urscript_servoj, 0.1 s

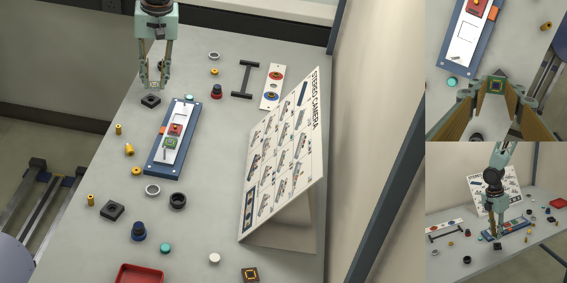R joints -41 42 116 0 24 117, 540 451 894, -2 -2 -100, -97 -25 2, 35. Torso joints 165. Base. Camera 889 -829 1851, -9 74 -67, 98 19 8
servoj([-0.7243, 0.7272, 2.0160, 0.0003, 0.4239, 2.0381])
rq_move(204)
set_torso([0.165])
set_base([0.000, 0.000, 0.0000])

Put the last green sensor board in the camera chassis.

servoj([-0.6485, 0.7428, 1.9756, -0.0254, 0.4713, 2.0962])
rq_move(218)
set_base([0.000, 0.000, 0.0002])
